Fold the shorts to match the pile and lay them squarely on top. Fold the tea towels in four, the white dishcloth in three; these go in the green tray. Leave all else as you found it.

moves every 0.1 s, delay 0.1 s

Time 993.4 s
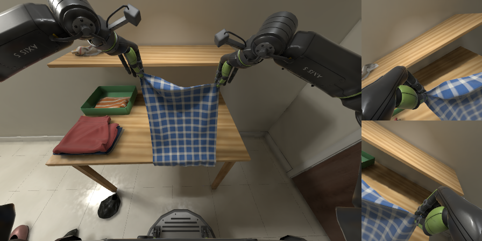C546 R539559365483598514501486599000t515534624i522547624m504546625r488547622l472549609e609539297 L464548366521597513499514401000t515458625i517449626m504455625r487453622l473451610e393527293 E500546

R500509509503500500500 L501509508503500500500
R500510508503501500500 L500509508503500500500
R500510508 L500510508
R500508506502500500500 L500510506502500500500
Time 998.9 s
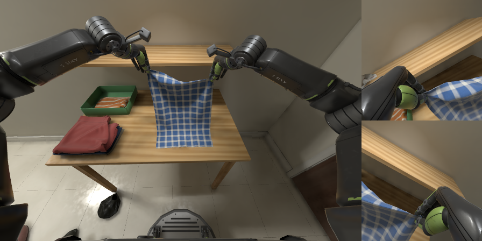C546 R539565389483595527501472596000t515534624i522547624m504546625r488547622l472549609e603545302 L465554389521594527499528404000t515459625i517449626m504455625r487453622l473451610e399533301 E500546

R500516503 L499515501503500500500
R499515503501500500500 L499514501503500499500
R500515504502500500500 L499515501504500499500
R499516505502500500500 L499515502504500500500
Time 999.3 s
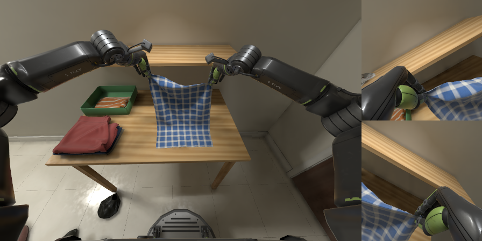C546 R539573391483594529501471596000t515534624i522547624m504546625r488547622l472549609e603549303 L464562390521593531499532405000t515459625i517449626m504455625r487453622l473451610e397537300 E500546

R500516506 L500517503504500500500
R500517507502500500500 L500517504504500500500
R500517509503500500500 L499517505505500500500
R499518510 L499517506505500500500
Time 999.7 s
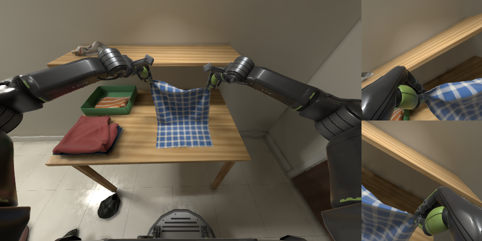C546 R539581394483594531501469595000t515534624i522547624m504546625r488547622l472549609e602553303 L464569392521591537499538407000t515459625i517449626m504455625r487453622l473451610e396542300 E500546

R499517512503500500500 L499517508505500500500
R499517513503500500500 L500516509506500500500e504509504
R500516513503500500500e492507505 L500516510506500500500e503512504
R500516513503500500500 L499515510505499500500e505514505
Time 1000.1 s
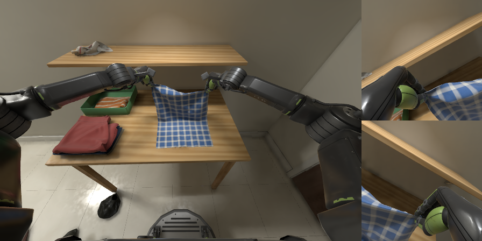C546 R539587399483593534501466594000t515534624i522547624m504546625r488547622l472549609e600556305 L464576396521588543499544410000t515459625i517449626m504455625r487453622l473451610e397545301 E500546

R500514514503500500500 L499516510505499500500
R499516512503500500500 L500516509505500500500
R499513511503501501500 L500512510505500499500
R499512510503501500500 L500512509505500499500
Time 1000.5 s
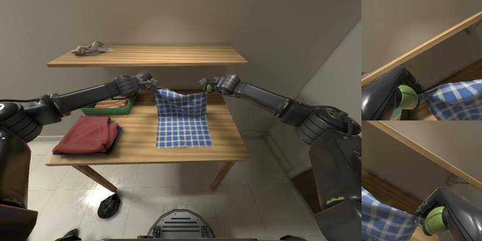C546 R538596406483591538501461592000t515534624i522547624m504546625r488547622l472549609e596561307 L464584402521584550499551414000t515459625i517449626m504455625r487453622l473451610e399553303 E500546

R499512510503500500500 L499512509504500500500
R500511509503500500500 L499511508504500500500
R500508507 L500508506504500500500e506517502
R500505505502500500500 L501505504e506521501
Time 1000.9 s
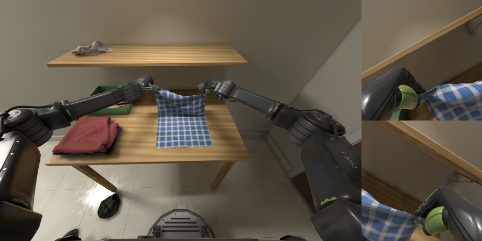C546 R538602411483589541501458591000t515534624i522547624m504546625r488547622l472549609e592564308 L464590406521581555499556417000t515459625i517449626m504455625r487453622l473451610e400560303 E500546

R500504504 L505502503502501500500e510537499
R500505503501500500500 L501504503502500500500e514552495
L495503502e510536495
Le504512498
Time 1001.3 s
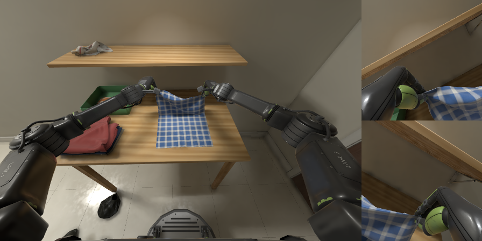C546 R538604413483589543501457590000t515534624i522547624m504546625r488547622l472549609e591566309 L464592408521580557499558419000t515459625i517449626m504455625r487453622l473451610e404576302 E500546

R500498499
hold
hold
hold
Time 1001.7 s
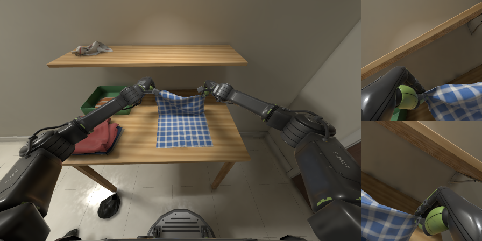C546 R538604414483589543501457590000t515534624i522547624m504546625r488547622l472549609e591566309 L463592408521579557499559419000t515459625i517449626m504455625r487453622l473451610e404577302 E500546

hold
L500499499e503505500
hold
hold
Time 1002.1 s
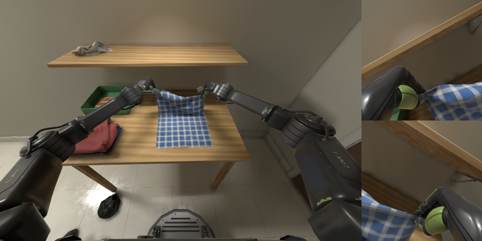C546 R538604414483589543501457590000t515534624i522547624m504546625r488547622l472549609e591566309 L463592408521579557499559419000t515459625i517449626m504455625r487453622l473451610e405578301 E500546

hold
hold
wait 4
R502496493499500500500 L503500493498500501500
R504493488498500500500 L504501487496499501500
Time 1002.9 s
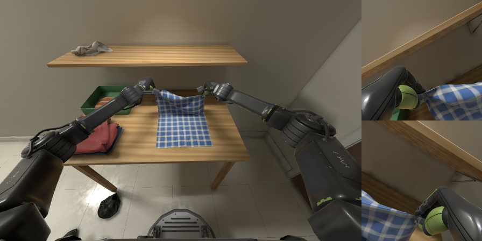C546 R538604413483589542501457590000t515534624i522547624m504546625r488547622l472549609e592566308 L464593407521580556499557418000t515459625i517449626m504455625r487453622l473451610e405577301 E500546

R504494486497500500500 L504500485495499501500
R503498485497500500500 L503501485495500501500
R502501485497500500500 L502503485495500501500
R501504485497500500500 L501505484494500500500
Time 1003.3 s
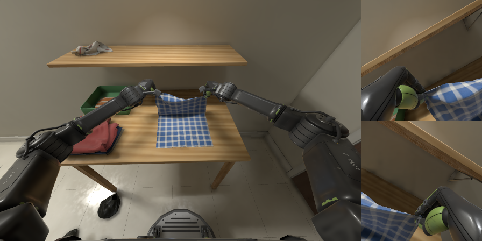C546 R539603407483590539501460592000t515534624i522547624m504546625r488547622l472549609e595564307 L465594402519584551499552415000t515459625i517449626m504455625r487453622l473451610e403577301 E500546

R501506484497500500500 L501506483493500500500
R501508484497500500500 L501507483493500500500
R501509484497500500500 L502507483494500500500
R501509484497500500500 L502509483494500500500
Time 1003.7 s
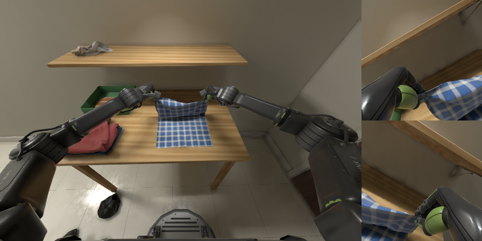C546 R540607400483592535501465594000t515534624i522547624m504546625r488547622l472549609e600565304 L466598394519589542500543410000t515458625i517448626m504455625r487453622l473451610e400576299 E500546

R502510484496500500500 L501511483494500500500
R501511484496499500500 L500512484495500500500
R501513485496500500500 L501513484496501500500
R501514485496500500500 L501514484496500500500
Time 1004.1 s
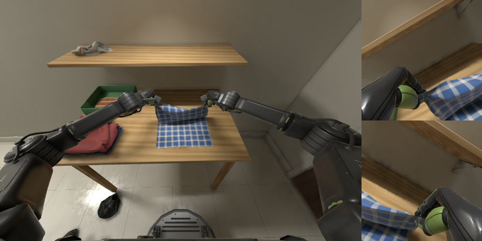C546 R541612393483594529501471596000t515534624i522547624m504546625r488547622l472549609e603567301 L466603387520592535499536407000t515458625i517448626m504455625r487453622l473451610e398577297 E500546

R501514485496500500500 L501515485495500500500
R501514485496500500500 L502515485495500501500
R501514486497500500500 L501514485496500501500
R501513486497500500500 L501513485496500500500
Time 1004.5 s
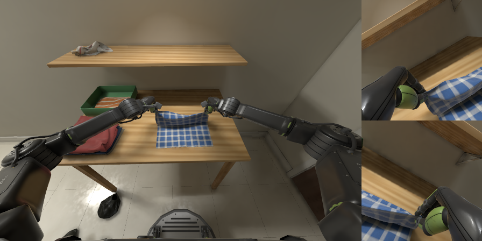C546 R541619387483596524501476597000t515534624i522547624m504546625r488547622l472549609e605569299 L467611380519594528499529404000t515458625i517448626m504455625r487453622l473451610e397579295 E500546

R501511487496500500500 L501512486496500500500
R501511487496500500500 L501512487496500500500
R501511488497500500500 L501512487496500500500
R501510488497500500500 L501511487496500500500
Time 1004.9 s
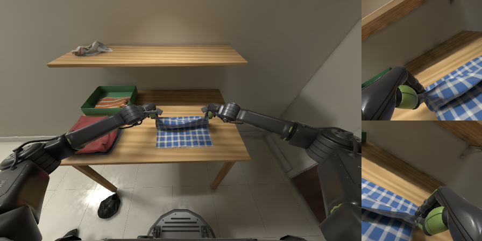C546 R541624381483597519501481598000t515534624i522547624m504546625r488547622l472549609e606571297 L467617374519596523500523403000t515458624i517448626m504455625r487453622l473451610e396581293 E500546

R501509489 L501510488497500500500
R501509489498500500500 L501510489497500500500
R500508490497500500500 L500510489497500500500
R500507491497500500500 L500508490497501500500
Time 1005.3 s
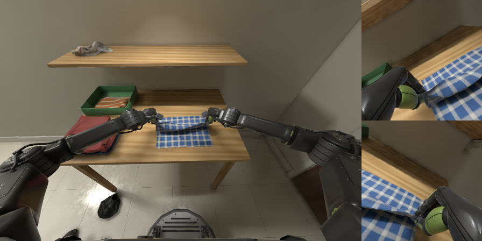C546 R542629377483597515501485599000t515534624i522547624m504546625r488547622l472549609e607572296 L467622369519596518500519402000t516458624i517448626m504455625r487453622l473451610e395582291 E500546

R501504494 L500504494
hold
R500499499 L500499499
hold
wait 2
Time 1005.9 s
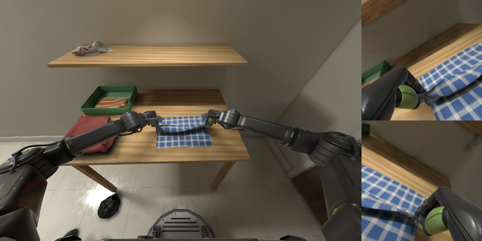C546 R542630375483598514501486599000t515534624i522547625m504546625r488547622l472549609e608572296 L467623368519597517499517401000t516458624i517448626m504455625r487453622l473451610e395583291 E500546

hold
R500501497 L501502495500499500500
R501503495 L501505492
R501504493499500500500 L501506491500499501500
R500504493 L500506491500499501500
